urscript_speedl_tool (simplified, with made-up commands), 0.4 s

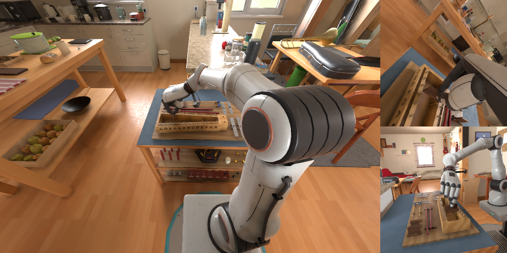R -100 493 559, -9 97 22, -99 -12 9, 0, tips 22 57 176, 24 77 178, 9 64 89, -14 60 80, -31 59 72. Base. Head 0 48. Camera 1349, 0 74 67, 100 0 0

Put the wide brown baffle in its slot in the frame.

speedl(in_tool([-0.001, -0.003, 0.008, 0.00, -0.02, 0.00]), a=5)
rq_move(255)
set_thumb([0.000, 0.000, 0.000])
set_index([0.000, 0.000, 0.000])
set_middle([0.000, 0.000, 0.000])
set_ring([0.000, 0.000, 0.000])
set_little([0.000, 0.000, 0.000])
set_base([0.000, 0.000, 0.000])
set_head([0.00, 0.00])
